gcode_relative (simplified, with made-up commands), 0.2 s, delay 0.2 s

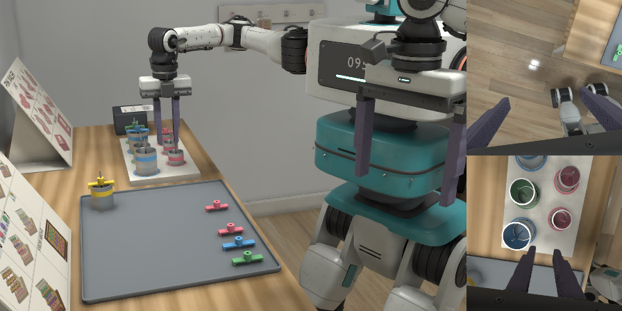R 276 -500 917, 0 -1 -100, -91 41 0, 32. L 362 247 1056, 0 0 -100, 0 -100 0, 128. Base. Camera 991 607 1351, -61 -71 -35, -76 65 -1

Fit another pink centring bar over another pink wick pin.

T1 G91 G1 X6.5 Y47.4 Z-7.2
